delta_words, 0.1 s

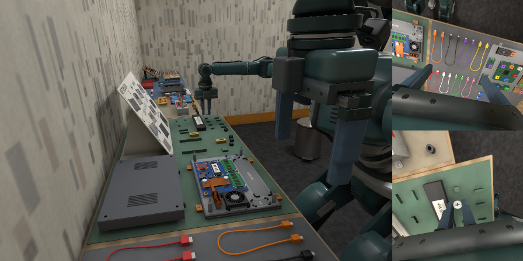R 31 364 1151, -1 100 -1, 99 1 15, 19. L 132 141 275, 0 100 0, 15 0 -99, 110. Base. Camera 407, -2 37 93, 100 5 0

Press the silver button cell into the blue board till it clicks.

R left 2 up 25 near 41 tipright 1 close 3 L right 0 B500500500
